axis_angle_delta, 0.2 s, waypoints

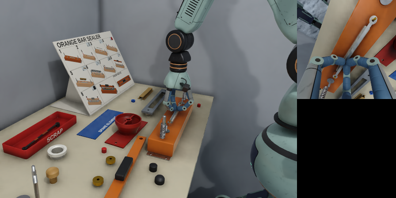R 330 -27 61, -6 1 -100, 98 16 -6, 2, tips 0 -12 132, 6 4 133, -7 4 132. Base. Camera 51 748 437, 42 -82 -38, -88 -48 7

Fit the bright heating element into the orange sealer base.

position: 0.2 0.1 0.8; rotation: -0.64 0.76 0.08 0.7; gripper: 2.5; thumb: 0.0 -0.9 0.1; index: 1.2 0.6 0.1; middle: -1.1 0.6 0.1
base: 0.0 0.0 0.0
